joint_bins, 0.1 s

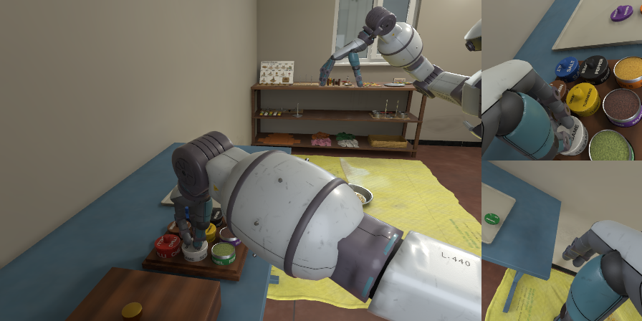R joints 117 76 -43 126 -97 97 -135, 587 -366 1118, 0 0 -100, 100 0 0, 119, tips 21 -14 152, 30 130 154, 6 130 155. L joints 91 70 -46 93 89 -65 -16, 775 472 867, 1 0 -100, -84 54 -1, 3, tips 21 -45 152, 34 -68 154, 8 -69 154. Torso joints 285. Base. Camera 439 960 1265, 39 -85 -35, -91 -40 -2

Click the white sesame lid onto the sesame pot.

128 129 128 129 129 127 128 255 128 128 128 128 128 128 128 128 128 130 128 129 129 128 125 130 0 128 128 128 128 128 128 128 128 128 128 128 128 128
